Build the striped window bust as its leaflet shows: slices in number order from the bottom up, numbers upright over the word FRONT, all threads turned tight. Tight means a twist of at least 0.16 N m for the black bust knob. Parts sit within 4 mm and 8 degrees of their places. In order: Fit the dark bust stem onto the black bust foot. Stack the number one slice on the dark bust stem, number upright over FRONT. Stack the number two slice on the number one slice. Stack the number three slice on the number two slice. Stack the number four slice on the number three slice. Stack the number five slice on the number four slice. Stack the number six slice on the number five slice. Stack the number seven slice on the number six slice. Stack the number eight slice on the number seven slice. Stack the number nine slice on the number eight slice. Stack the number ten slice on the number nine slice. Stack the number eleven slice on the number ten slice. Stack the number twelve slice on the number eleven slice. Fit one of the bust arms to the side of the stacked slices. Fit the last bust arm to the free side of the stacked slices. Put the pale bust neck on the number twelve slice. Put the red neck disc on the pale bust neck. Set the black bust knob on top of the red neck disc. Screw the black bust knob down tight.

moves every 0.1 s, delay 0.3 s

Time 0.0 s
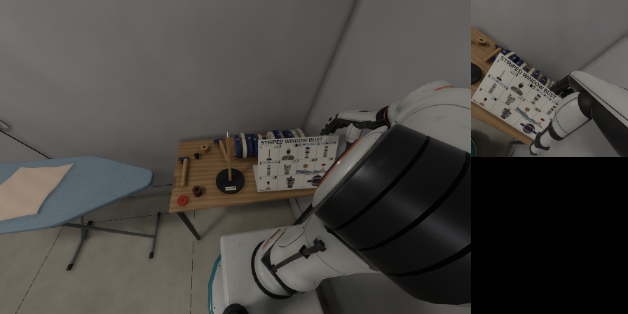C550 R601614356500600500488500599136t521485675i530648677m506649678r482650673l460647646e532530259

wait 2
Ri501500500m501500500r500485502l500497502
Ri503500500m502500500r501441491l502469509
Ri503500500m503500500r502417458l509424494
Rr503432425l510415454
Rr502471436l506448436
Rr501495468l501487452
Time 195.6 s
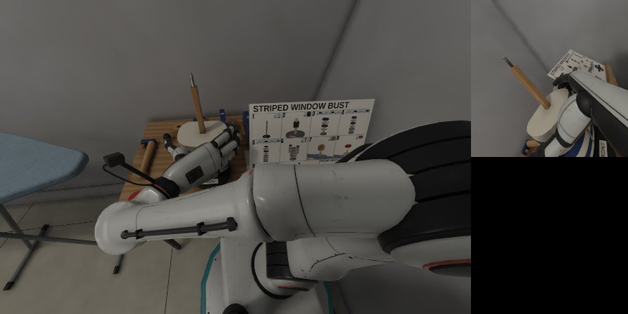C550 R473582339487522597598486517136t521465663i530668664m506668665r482669660l460664633e542531260

R506453498491496496500
R503443508486492493500
R499439517483489490500
R495443520484487488500
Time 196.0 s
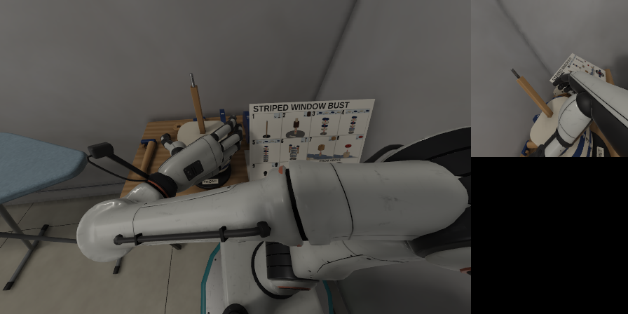C550 R475572335485528595597485520136t521465663i530668664m506668665r482669660l460664633e549531260

R492451519485485487500
R488459520487484485500
R486467522488484484500
R485478525489485484500
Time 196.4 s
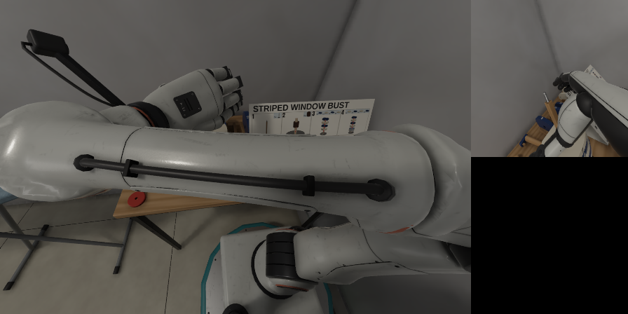C550 R472549341476554581588478541136t521465663i530668664m506668665r482669660l460664633e562535257

R485485529489485484500
R487494535489485484500
R491502540489484484500
R498511545488485485500
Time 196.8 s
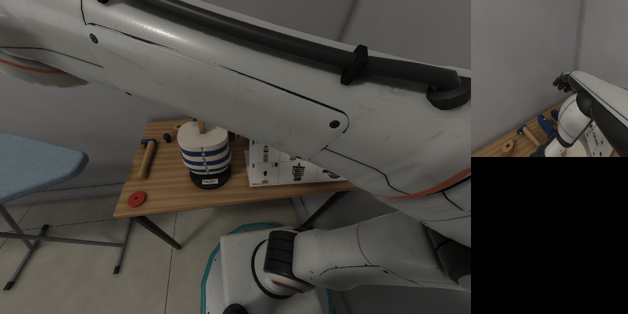C550 R466538350476576561569470565136t521465663i530668664m506668665r482669660l460664633e557533254

R505518549488485485500
R514527552488485486500
R522534553489485488500
R527539548490486490500
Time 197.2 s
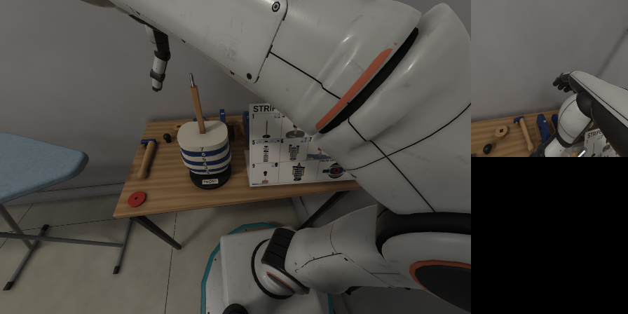C550 R464542367484591537544472586136t521465663i530668664m506668665r482669659l460664633e544531255

R530544541490485490500
R529550532490484490500
R525556524490483491500
R517560513491483491500
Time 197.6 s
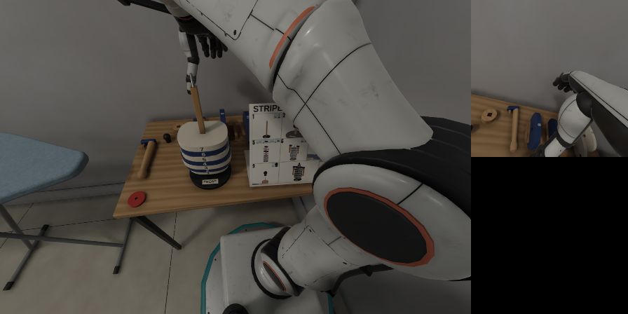C550 R474558387496599515517486598136t521465663i530668664m506668665r482669659l460664633e534530262

R510560505491483492500
R505547501493487494500
R503528500497492497500
R502514499499496499500
